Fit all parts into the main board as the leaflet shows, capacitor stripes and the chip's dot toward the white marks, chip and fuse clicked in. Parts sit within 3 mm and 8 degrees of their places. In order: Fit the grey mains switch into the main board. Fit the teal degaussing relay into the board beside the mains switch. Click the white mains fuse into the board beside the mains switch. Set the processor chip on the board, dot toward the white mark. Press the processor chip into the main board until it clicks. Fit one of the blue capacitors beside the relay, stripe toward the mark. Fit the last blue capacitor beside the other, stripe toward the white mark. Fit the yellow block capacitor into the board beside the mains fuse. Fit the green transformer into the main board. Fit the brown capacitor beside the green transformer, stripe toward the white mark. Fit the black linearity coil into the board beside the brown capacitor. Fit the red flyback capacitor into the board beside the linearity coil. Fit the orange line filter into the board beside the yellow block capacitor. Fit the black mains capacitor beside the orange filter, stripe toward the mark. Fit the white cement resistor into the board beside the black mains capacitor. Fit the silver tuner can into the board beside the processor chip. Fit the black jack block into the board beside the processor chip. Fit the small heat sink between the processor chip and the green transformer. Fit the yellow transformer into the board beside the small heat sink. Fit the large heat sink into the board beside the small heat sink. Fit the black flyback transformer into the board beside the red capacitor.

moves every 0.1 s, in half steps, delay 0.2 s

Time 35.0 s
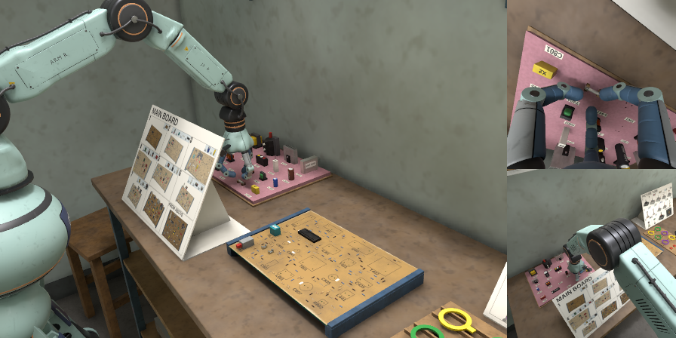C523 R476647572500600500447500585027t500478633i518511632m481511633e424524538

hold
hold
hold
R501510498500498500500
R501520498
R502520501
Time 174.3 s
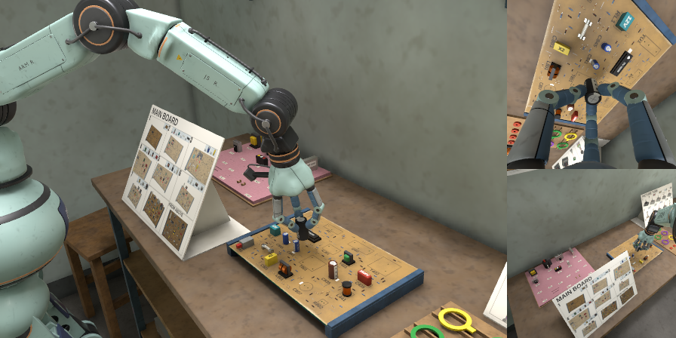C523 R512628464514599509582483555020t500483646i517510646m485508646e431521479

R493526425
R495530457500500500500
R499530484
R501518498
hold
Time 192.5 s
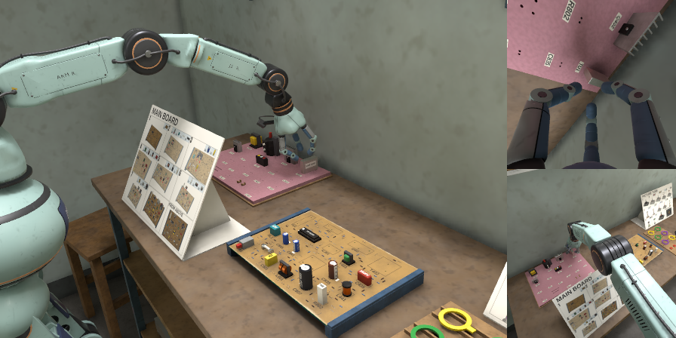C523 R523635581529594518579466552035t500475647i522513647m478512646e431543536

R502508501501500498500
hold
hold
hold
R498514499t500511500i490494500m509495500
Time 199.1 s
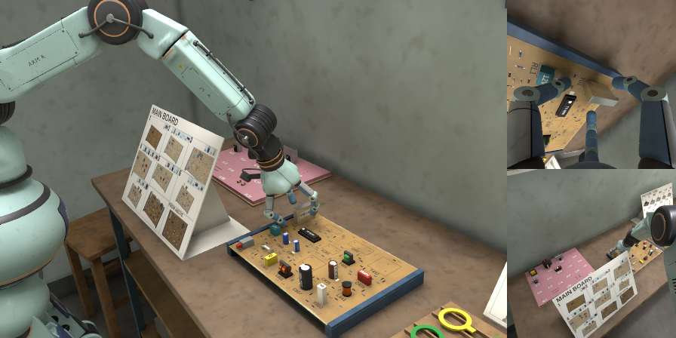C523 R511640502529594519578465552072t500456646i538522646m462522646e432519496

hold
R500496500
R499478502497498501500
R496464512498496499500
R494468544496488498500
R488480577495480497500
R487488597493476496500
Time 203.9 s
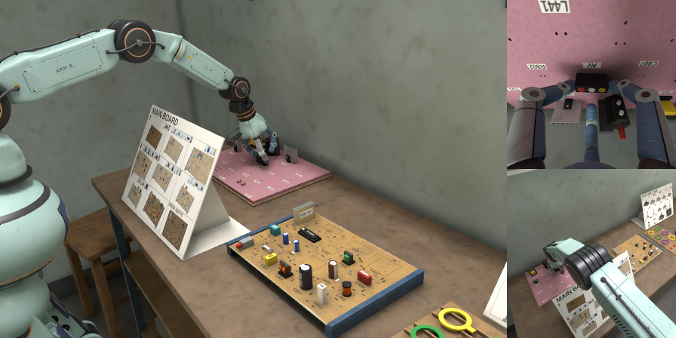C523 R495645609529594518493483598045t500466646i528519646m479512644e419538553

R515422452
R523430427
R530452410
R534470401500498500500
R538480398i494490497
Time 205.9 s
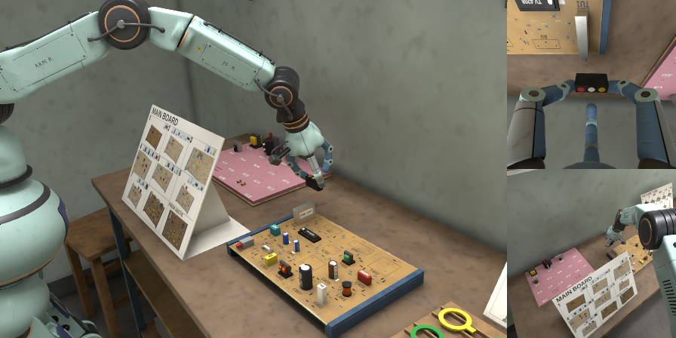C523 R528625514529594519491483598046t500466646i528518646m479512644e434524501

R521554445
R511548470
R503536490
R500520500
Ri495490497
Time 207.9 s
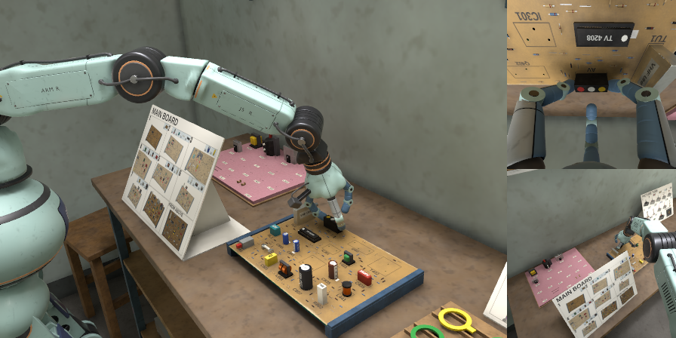C523 R535642495527595518491483598046t500466646i529517646m479512644e439547491

R500500500
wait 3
Rt500505499i494493498
R500502500t500502500i498497500
R500504500t500499500i501500500m499500500
Rt500497500i503501500m497502500
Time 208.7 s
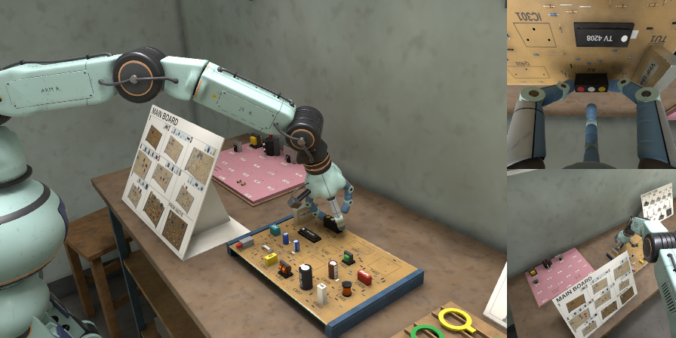C523 R535642495526595518491483598046t500466646i529517646m479512644e439547491

Rt500495500i505502500m495503500
Rt500488500i511506500m485509502
Rt500491500i509505500m485508502
Ri506503500m488507502
Rt500499500m493504501
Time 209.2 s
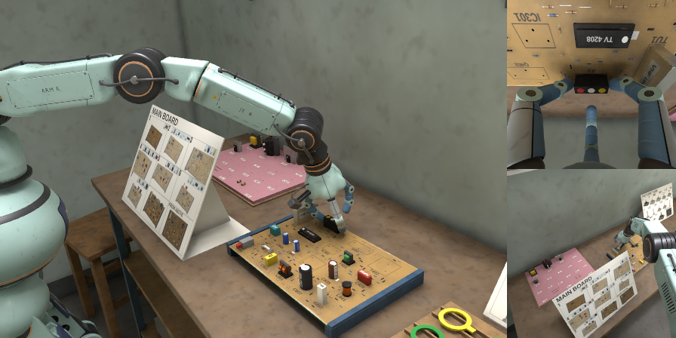C523 R535643495526595518491483598058t500459646i534520646m473515645e439548491

hold
hold
hold
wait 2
R500476500500504500500
R497452505504512502500
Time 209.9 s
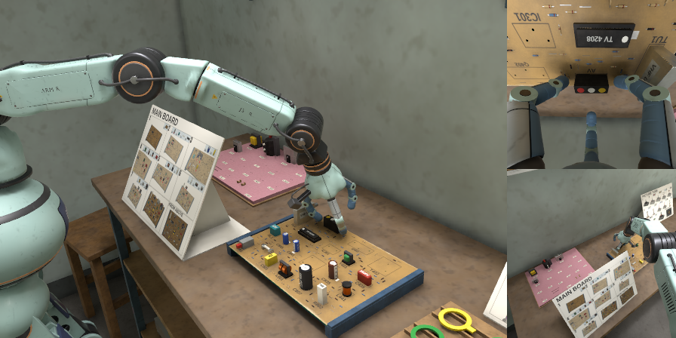C523 R535643495526595518491483598076t500454646i540523646m460523647e439547491

R485438530508528506500
R472442560513544511500
R462456584514552512500
R455480594514554512500
R454492600516556513500
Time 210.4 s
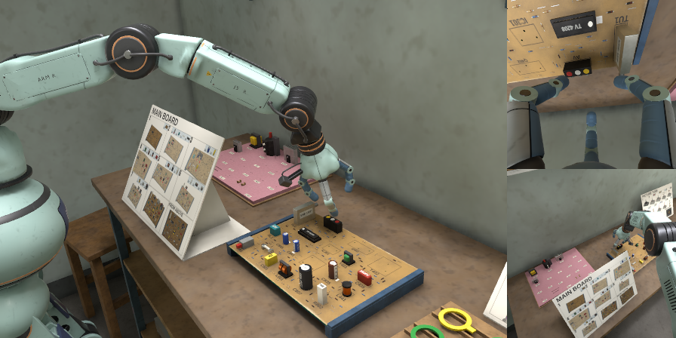C523 R532631502527595518512478597076t500454646i540523646m460523647e437533495

R455498598516556513500
R454500600515558514500
R454500600515558514500
R454500600514556512500
R454500600514556512500
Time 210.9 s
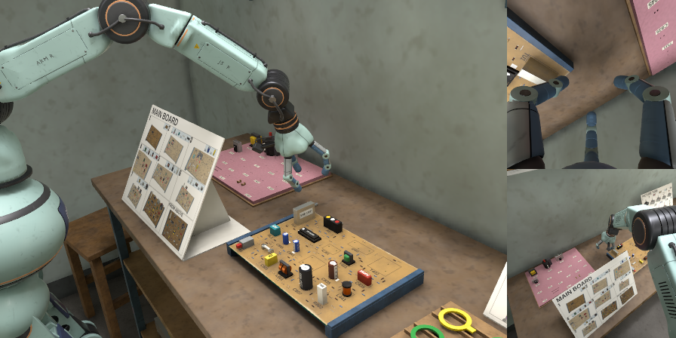C523 R520628528526595517561470573076t500454646i540523646m460523647e431520510

R454500600516558513500
R454500600517558511500
R452500599515558510500
R453500597514556512500
R454500600514558512500
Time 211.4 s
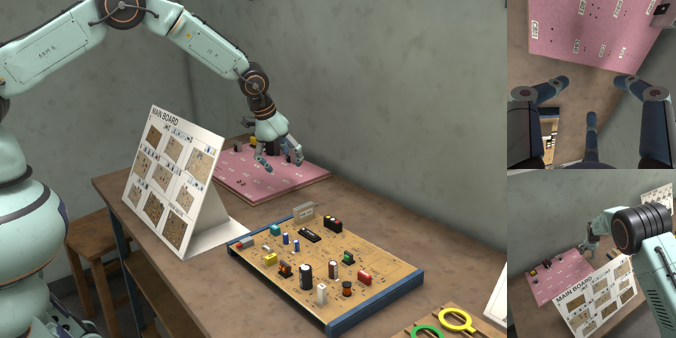C523 R507628556525595517592471526076t500454646i540523646m460523647e426515525

R454500600514558512500
R454500600514558512500
R454500600515558510500
R453500602515558510500
R452500599514558512500
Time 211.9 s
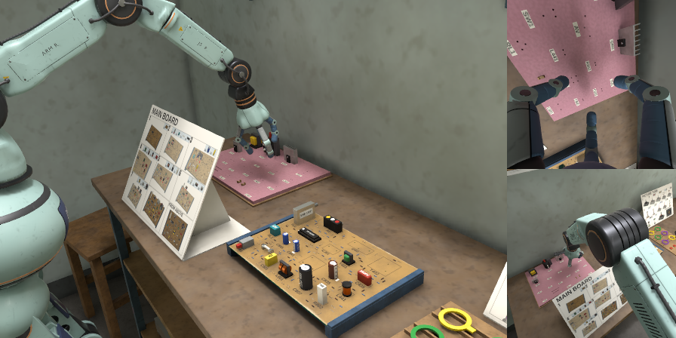C523 R494628583524596515594481471076t500454646i540523646m460523647e419515539

R454500600514558512500
R454500600515558510500
R455502598515558510500
R455502598515558510500
R454506600513558509500
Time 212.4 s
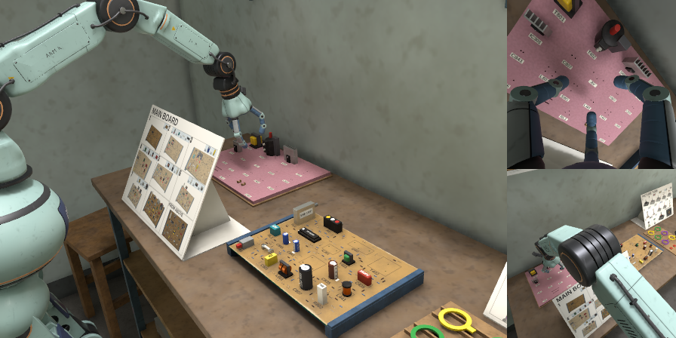C523 R482628610523596514565496424076t500454646i540523646m460523647e412520553

R455514594513556509500
R464534576512548508500
R475548555510540507500
R487546530506526505500
R497534510504512502500
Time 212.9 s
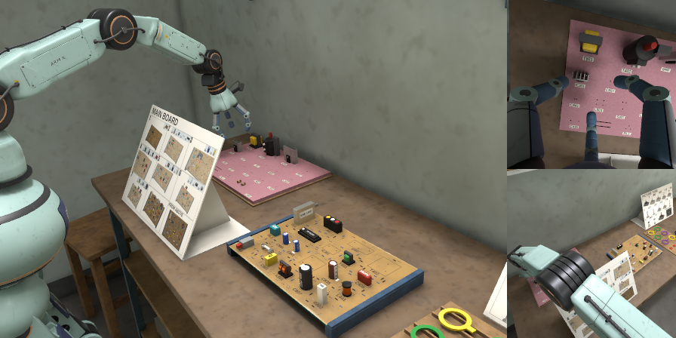C523 R470632635522597513519509402076t500454646i540523646m460523647e406534566

R499518502503504499500
R500506500
hold
hold
hold
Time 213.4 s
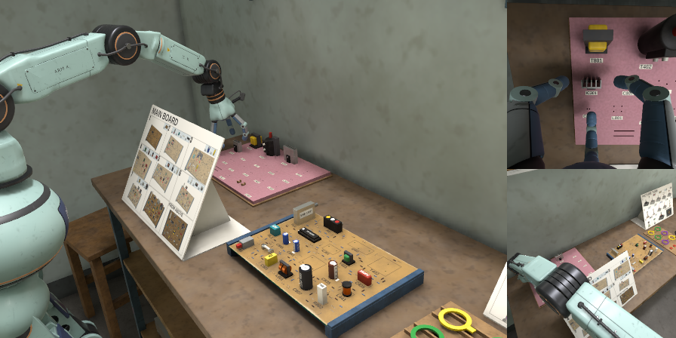C523 R468640639522597514506513401076t500454646i540523646m460523647e405542569

R500514500t500506500i495497500m505497500
R501526503501500503500t500512500i490494500m510494500
R502528501t500512500i490494500m510494500
R502520501t500512500i490494500m511494500
R500512500t500512500i490495500m511494500
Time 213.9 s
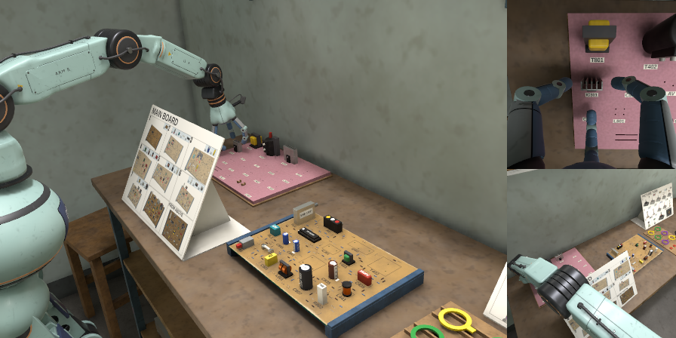C523 R468643639521597514506513401062t500462647i534519646m466520647e406545569

Rt500501500i498500500m502499500
Rt500504499i494497499m507496498
Rt500503500i496498500m503498500
Ri496498500
Rt500499500i500499500m499500500
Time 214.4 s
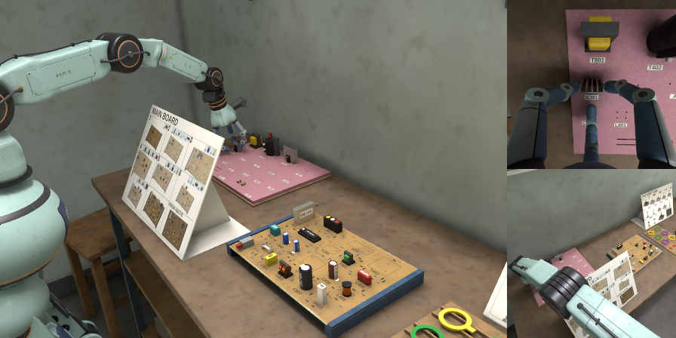C523 R468645639521597514506513401040t500472646i525515646m477514646e406547569

Rt500502498i496497498m503498498
Rt500506497i492494496m508496496
Ri492495497
hold
Rt500506499i494494498
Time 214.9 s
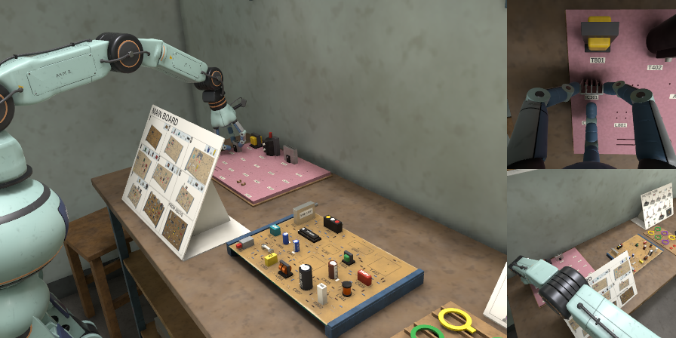C523 R468645639521597514506513401033t500474646i522514646m482510644e406547569

Ri494493498m501499500
hold
hold
hold
R499480497
R501456494
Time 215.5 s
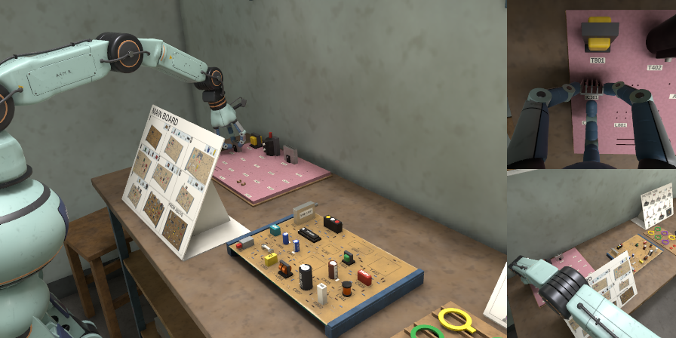C523 R468645639521597514506513401029t500474646i521514646m486508643e406547569

R507432477t500506498i495492497
R514422454
R524432429
R531452412
R533468403
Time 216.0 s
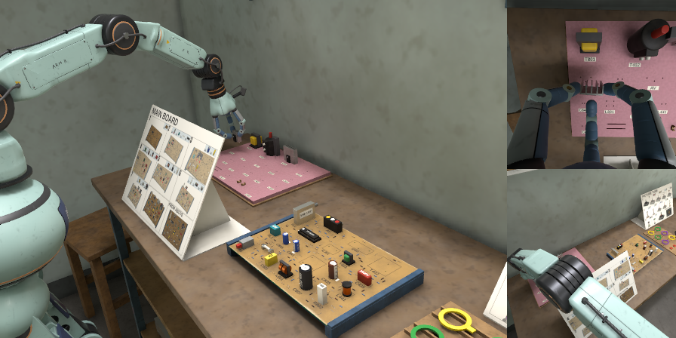C523 R470632634521597515506514401029t500474646i521514646m486508643e406532565

R535478399
R536488397
R537494395498498499500
R534498396
R534500396i496491497
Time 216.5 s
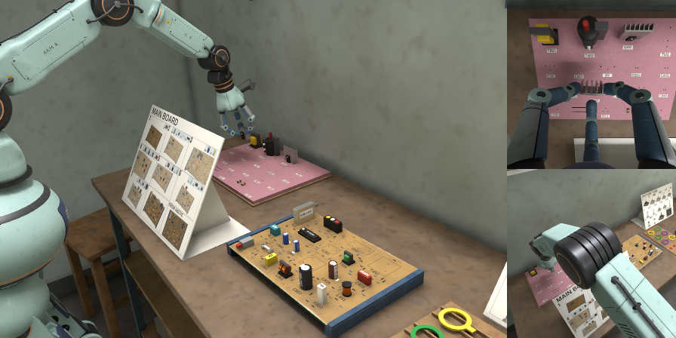C523 R479624608521597515506514401029t500474646i521514646m486508643e411515551

R536500397
R537500395
R534500396
R534500396
R536500397
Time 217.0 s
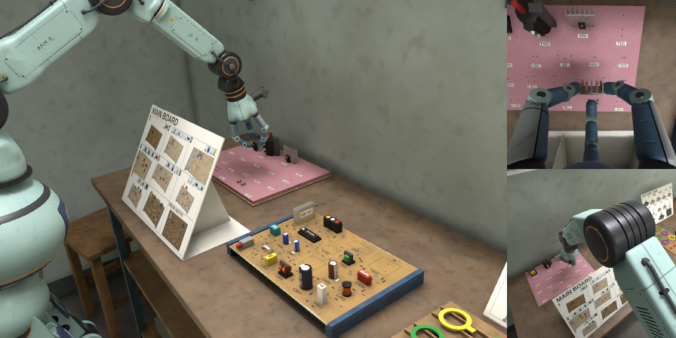C523 R489623580521597515507514401030t500474646i522513646m486508643e416508537

R536500397497500501500
R536500397
R536500397
R534500396
R534500396
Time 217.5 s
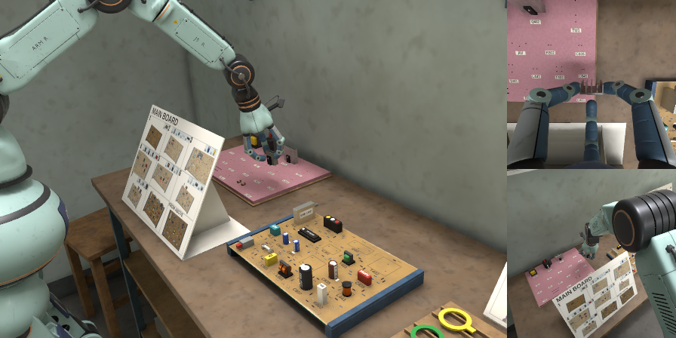C523 R498623551521597514507513401030t500474646i523513646m486508643e421506523

R536500397
R536500397
R534500396
R534500396
R537502395
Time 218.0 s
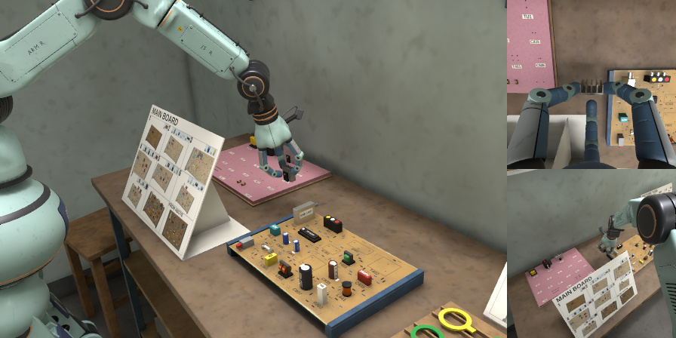C523 R508623523521597514507513401030t500474646i523513646m486508643e426509508

R536504397
R534506396
R534510396
R535518399
R533528403499498497500
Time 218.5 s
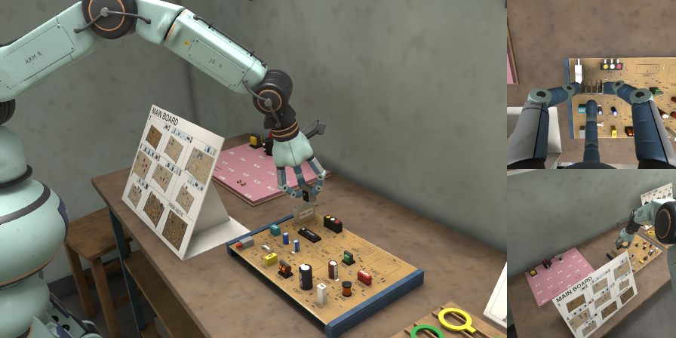C523 R518624494520597514507513401030t500474646i523513646m486508643e431517493

R527544424
R520552447
R509548473
R503536490
R500520500
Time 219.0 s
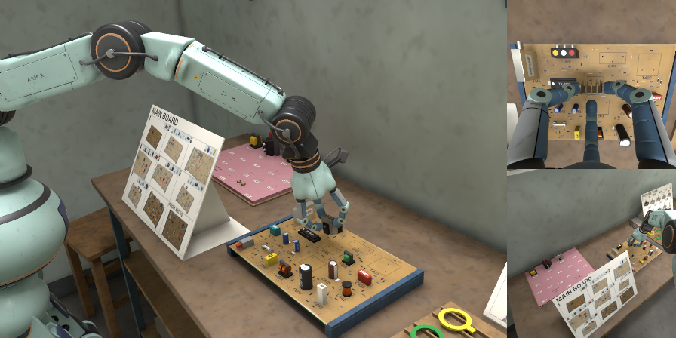C523 R525633472521597515508513401030t500474646i523513646m486508643e436535481

hold
hold
hold
hold
R502502501501500503500
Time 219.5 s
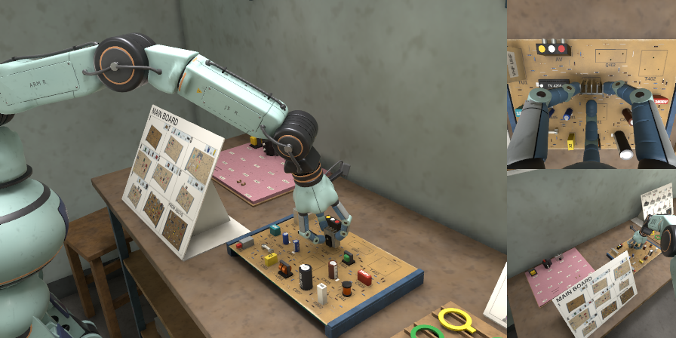C523 R526638471521597514508513401030t500474646i523513646m486508643e436538480

R504506502499500506500
R503510504498498508500
R503510504499498506500
R502508501
R500506500
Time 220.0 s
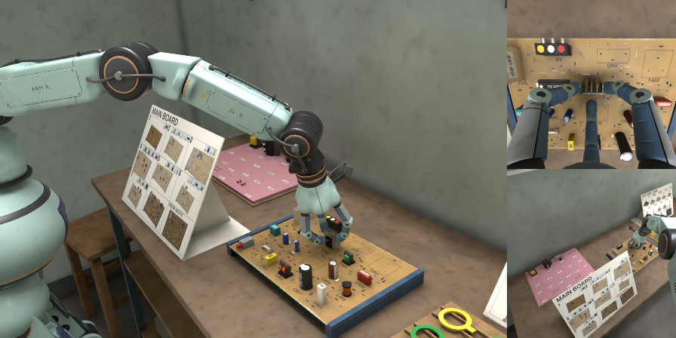C523 R526640471517598514508513401030t500474646i523513646m486508643e437543480

R498508499
R500512500
R500500500
hold
hold
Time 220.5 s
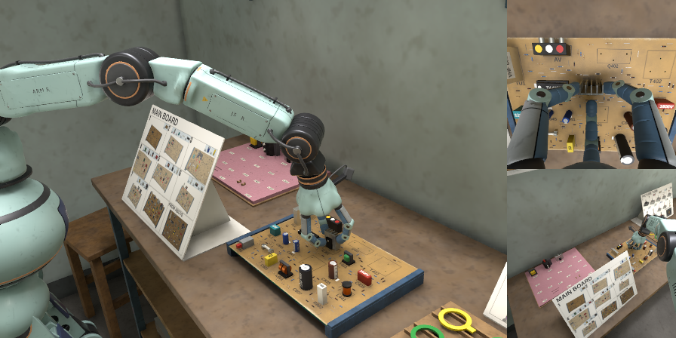C523 R526641471516598514508513401030t500474646i523513646m486508643e437545480

hold
hold
hold
R498500499
R496502498500502500500
hold
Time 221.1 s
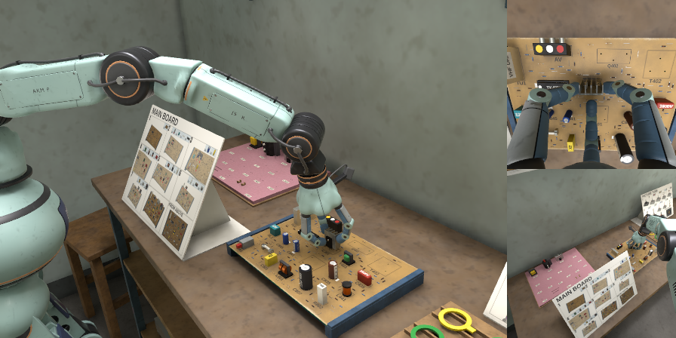C523 R526641471516598514508513401030t500474646i523513646m486508643e437545480

R501502498
hold
R502502501
R501500503i494494497
R498500504
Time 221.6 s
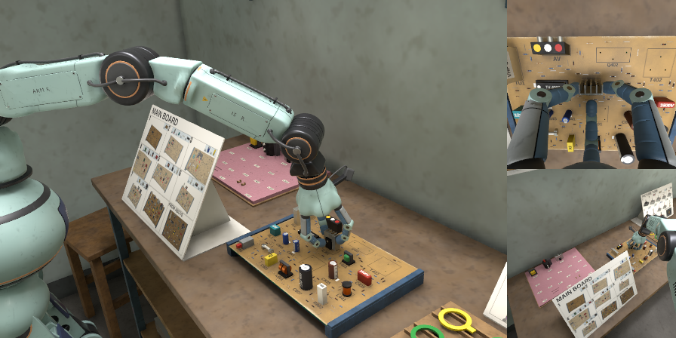C523 R526641471517598514507513401029t500474646i523512646m486508643e437545480

R497500501
hold
R501502498
R500504500
R500506500
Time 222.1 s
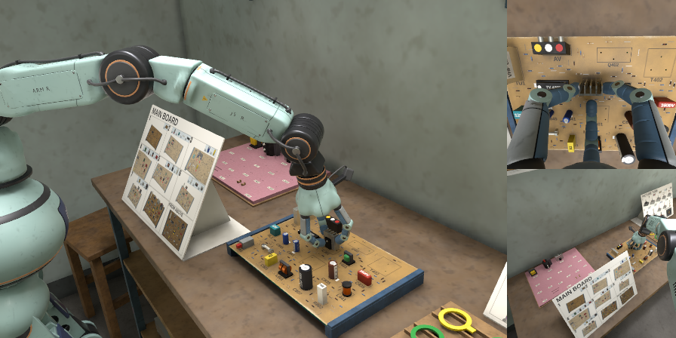C523 R526641471517598514507512401028t500475646i522512645m486508643e437544480

R500508500
hold
hold
hold
hold
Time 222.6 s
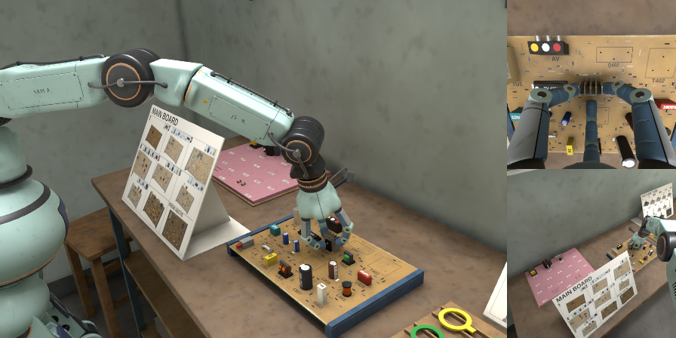C523 R526643471517598514507513401028t500475646i522512645m486508643e438546480

hold
hold
hold
hold
hold
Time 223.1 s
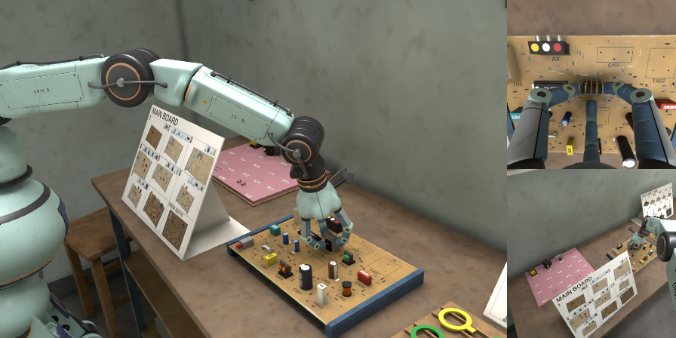C523 R526643471517598514507513401029t500474646i522513645m486508643e438546480

Rt500504498i497497499
Rt500501500i500499500
Rt500498500i502501500m498501500
Rt500496500i503501500m496502500
Rt500491500i508504500m488507502
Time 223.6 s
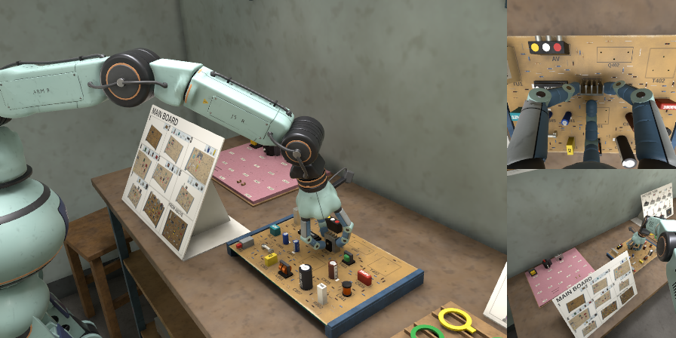C523 R526643471517598514507513401031t500473646i523514646m486508643e438546480

Rt500485500i514507500m482510503
Rt500489500i510505501m484509503
Rm489507502
Rm494504501
hold
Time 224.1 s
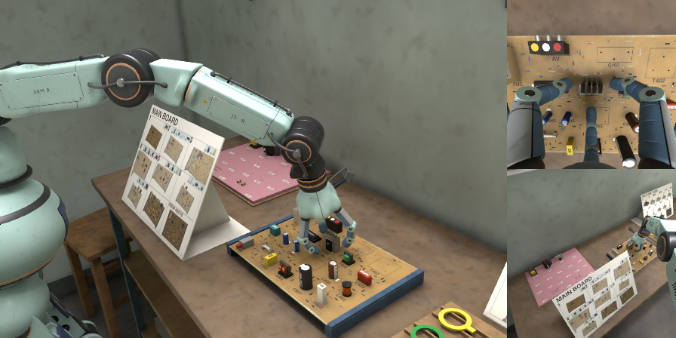C523 R526643471517598514507513401062t500459647i535520646m469518646e438546480

Rm498501500
hold
R499490502
R499468502501498498500
R496450518500494496500
R489446548500490496500
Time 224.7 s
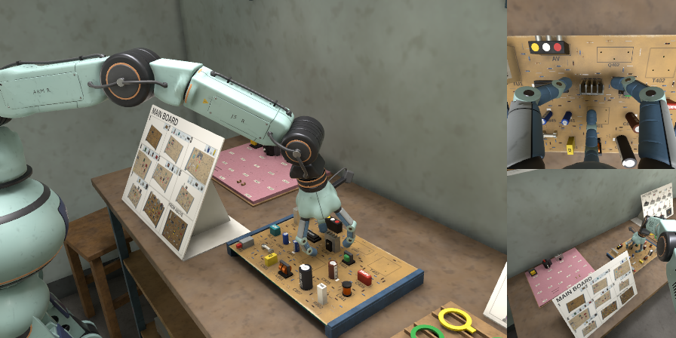C523 R526642471516598514507513401067t500459646i536520647m465521647e437545480

R483454579498486495500
R480470597499484493500
R479482604499484493500
R478490606499484493500
R478494606500484491500
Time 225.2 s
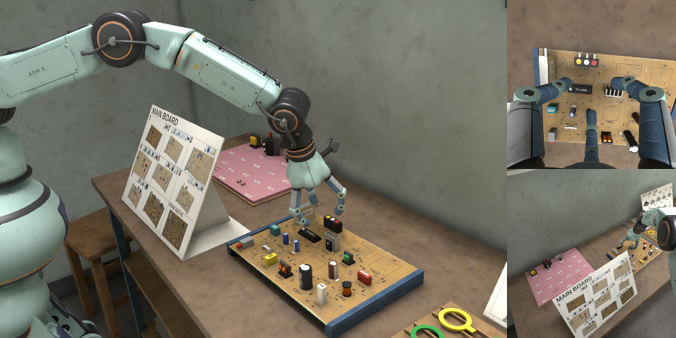C523 R523630486521597515518512402067t500459646i536520647m464521647e434527488

R478498606500484491500
R479500604499484493500
R478500606499484493500
R478500606500484491500
R478500606500484491500
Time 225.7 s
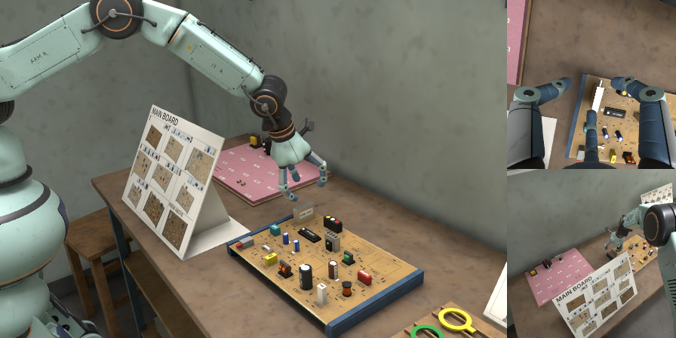C523 R517629515526595517533508406067t500459646i536520647m464521647e431517503

R478500606499484493500
R478500606499484493500
R478500606498484490500
R479500604498484490500
R478500606498484490500
